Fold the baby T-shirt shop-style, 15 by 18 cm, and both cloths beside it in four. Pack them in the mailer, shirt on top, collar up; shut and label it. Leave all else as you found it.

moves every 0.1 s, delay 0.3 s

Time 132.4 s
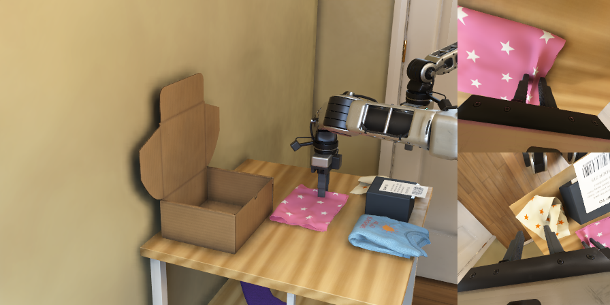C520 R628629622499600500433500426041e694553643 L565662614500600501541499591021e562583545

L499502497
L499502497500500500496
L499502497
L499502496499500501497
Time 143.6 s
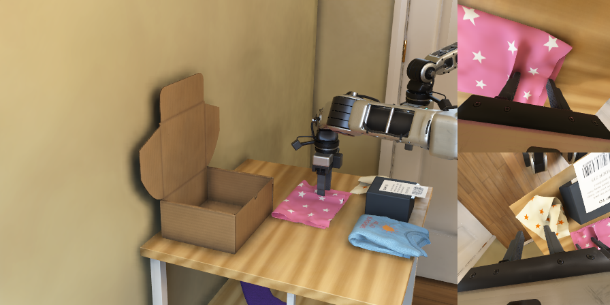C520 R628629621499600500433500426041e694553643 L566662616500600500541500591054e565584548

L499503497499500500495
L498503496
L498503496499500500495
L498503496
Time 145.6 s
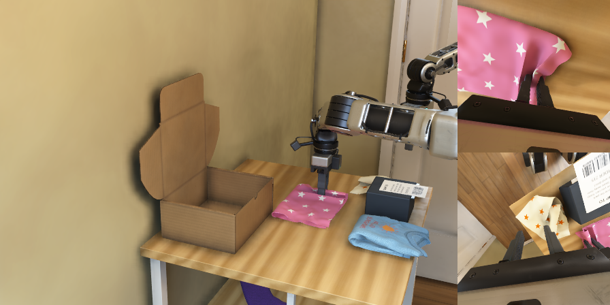C520 R628629622499600500433500426041e694553643 L564662612498600496542504591013e563583547

L498504497499499500495
L499504497499499500495
L499504497499500500495
hold
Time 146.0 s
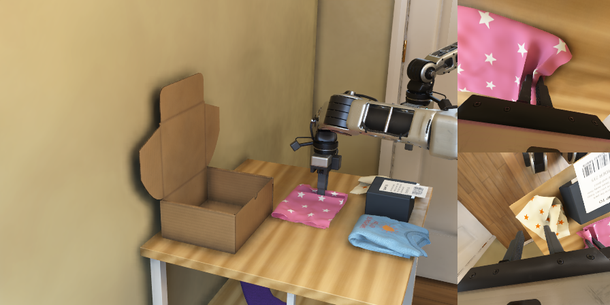C520 R628629622499600500433500426041e694553643 L563662611498600496542505591010e563583546

hold
hold
hold
L499499498501500500500
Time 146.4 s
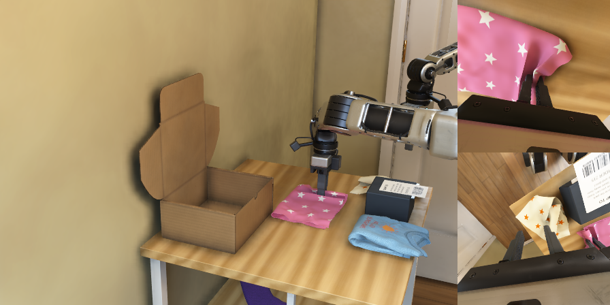C520 R628629622499600500433500426041e694553643 L563662611498600496541505591010e562583546

L499494497503500499500
L498487497505500497500
Re500500500 L497482495508500496500e482484481
L496482492510500495500
L495484489511500495500
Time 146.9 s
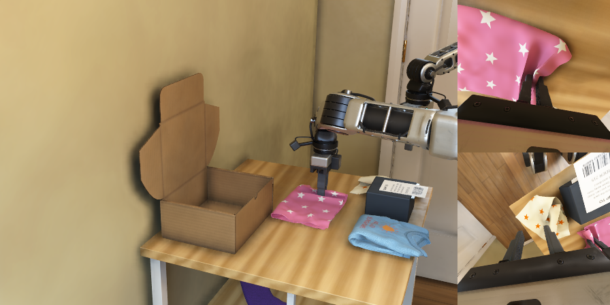C520 R628629622499600500433500426041e694553643 L563660610499600499542501591010e560582544

L494487488511500495500
L494489487511500494500
L493490486511500494500
L492492484511500494500
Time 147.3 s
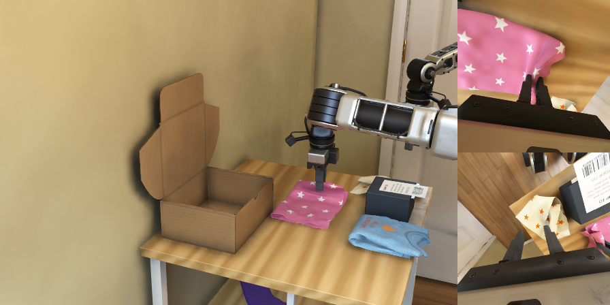C520 R628629622499600500433499426041e694553643 L561652606506599514541484590010e551576533

L493495484511500495500
L493498485511500495500
L493500485512500494500
L493502485512500494500
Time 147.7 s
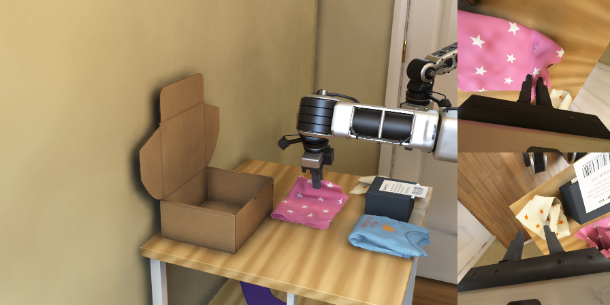C520 R628629622499600500433499426041e694553643 L558648600514594531539466585010e544576517

L494504485511500495500
L494505487510500495500
L494508487510500495500
L494512487510500495500e501513476
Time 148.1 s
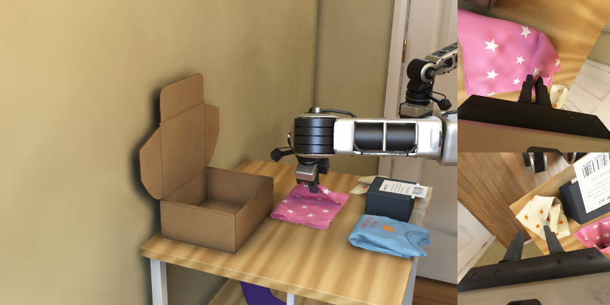C520 R628629622499600500433499426041e694553644 L555648593521585547536448578008e540580500

L495515488508500496500e502513481
L496515491506500497500
L497513494505500498500
L498511496503500499500
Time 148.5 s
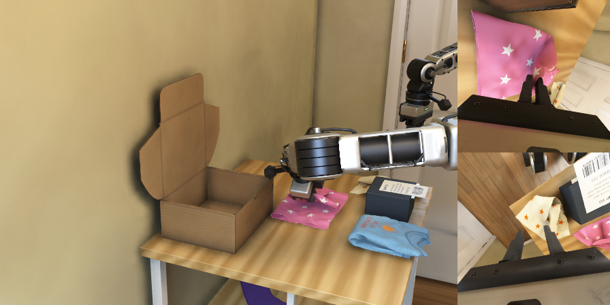C520 R628629622499600500433500426041e694554643 L553653587527576559531435569008e540586488

L499506498
hold
L500500500500500500500
hold
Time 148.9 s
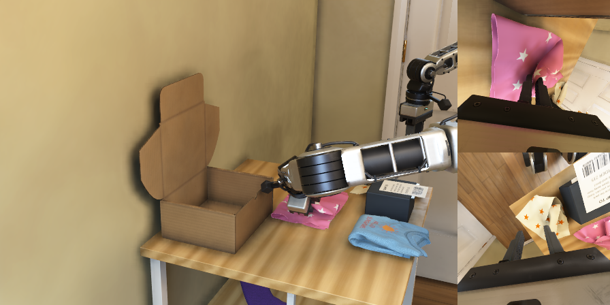C520 R628629622499600500433500426041e694553643 L551658585529571564530430565008e541592483

hold
R491501499500498500500
R480501497500496500497
R469503495500494499500
R462506494500491500500
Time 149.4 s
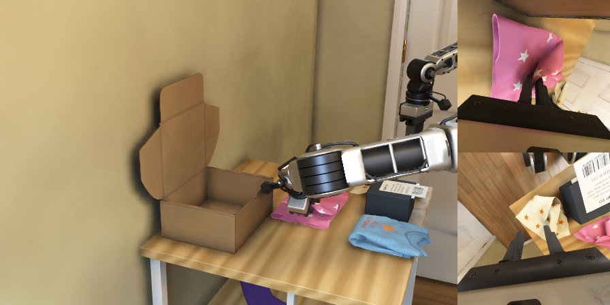C520 R628629622499600500433500426041e694553643 L551658585529571564530430565008e541592483

R460510493500490501500e457501495
R461512493500490501500
R463513493500490500500
R465514492500490500497
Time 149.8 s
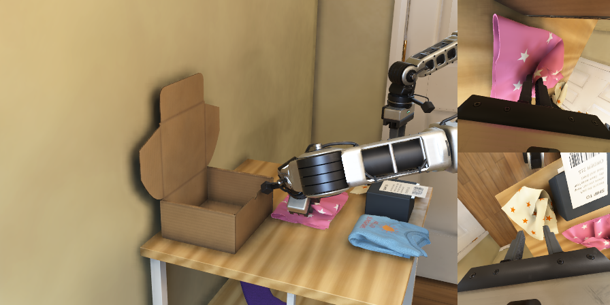C520 R613631619500600500442500419038e680553643 L551658585529571564530430565008e541592483

R465516491500490501497
R465520490500490501500
R467524490500489501500
R470528491500489501500
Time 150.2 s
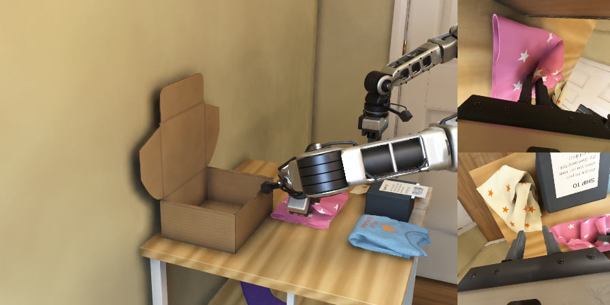C520 R597637616501600500455500411035e662556640 L551658585529571564530430565008e541592483

R475531492501491500500e473520486
R481532493501493500500e477520487
R489528495500495501500e486517492 L500500500
R495522498
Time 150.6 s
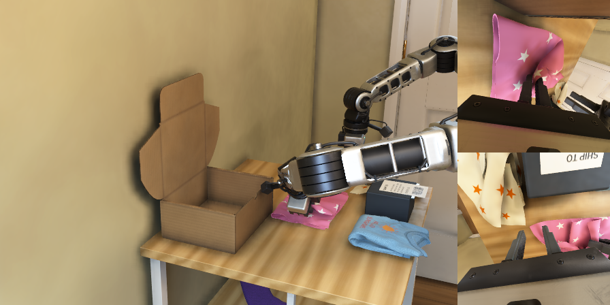C520 R583648611500600499470500405035e648565634 L551658585529571564530430565008e541592483

R498516500
R499511500
R500507500
R500504500
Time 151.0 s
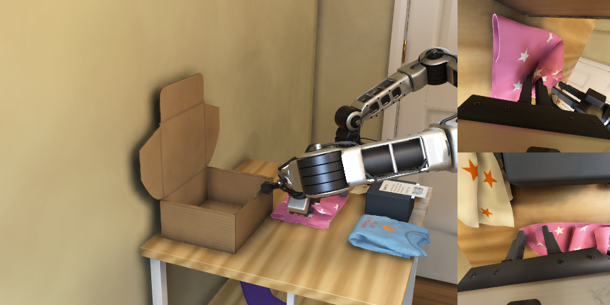C520 R579660610500600500476500403035e641573630 L551658585529571564530430565008e541592483

hold
R501502500500500500497
R500502499
R500502499500501500496
R500502498
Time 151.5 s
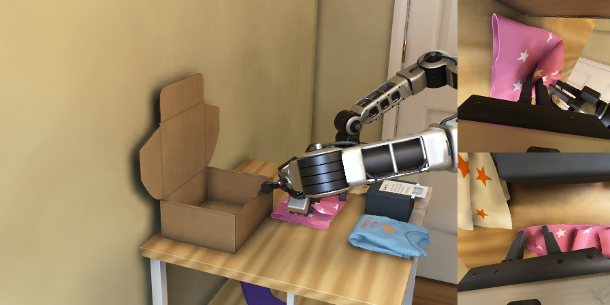C520 R579662610500600500475500403035e640575630 L552658585529571564530430565008e541592483

R500502498500500499496
R500502497
R500502497500500500497
R500502497
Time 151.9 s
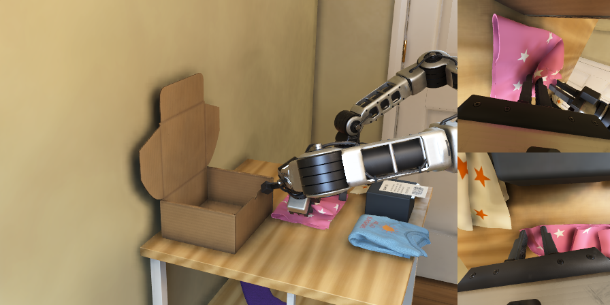C520 R578662609499600500475500403029e640574630 L551658585529571564530430565008e541592483

R501502497499500500496
R500502497
R500502497500500500497
hold
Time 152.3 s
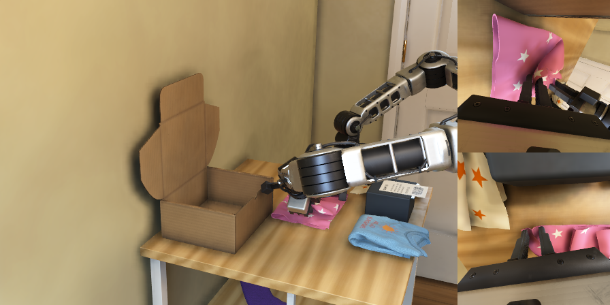C520 R578662608500600500475500403022e639574629 L552658585529571564530430565008e541592483

R500502497500499499496
R500502497
R500502497500500500497
hold
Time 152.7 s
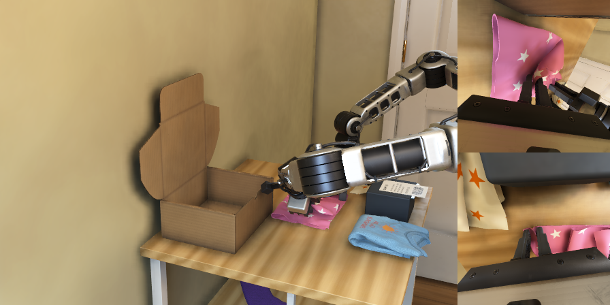C520 R578662608499600500475500403015e639574629 L552658585529571564530430565008e541592483

R501502498499500500495
R500502497
R500502497
R500502497
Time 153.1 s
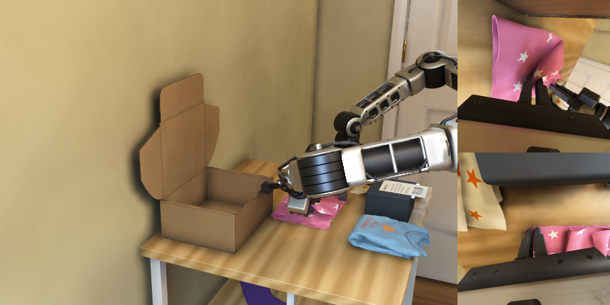C520 R578662607500600500475500403006e638574629 L552658585529571564530430565008e541592483

hold
hold
hold
R500499499500501500500 L499500498
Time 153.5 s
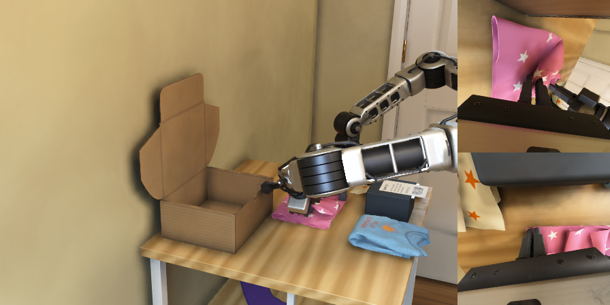C520 R578662606500600500475500403003e638575628 L551658585529571564530430565008e541592483

R500495497500502500500 L499500497
R498489495501503500500 L499500496
R497484494503504501500 L499500497
R496483491504506501500 L498500497
R495484489505506501500 L498500497
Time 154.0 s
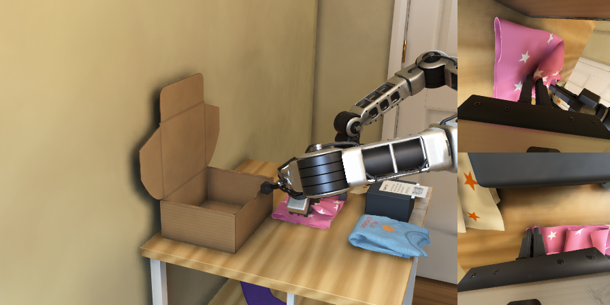C520 R578661605500600500474500404003e638574628 L551658584529571564530430565008e541592483

R494485488505506500500
R495487488505505500500 L500500498
R495490488504504501500 L500501499
R495493490503504501500 L500500500500500500510
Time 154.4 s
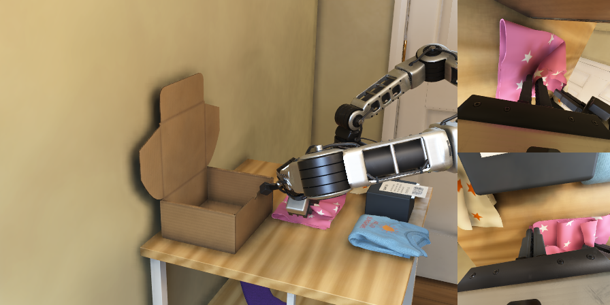C520 R576654601498600505466505406003e636569626 L551658583529571564530430565008e541592481

R497497494 L501498503500500500506
L501496504500500500510
L502495504
L501495502
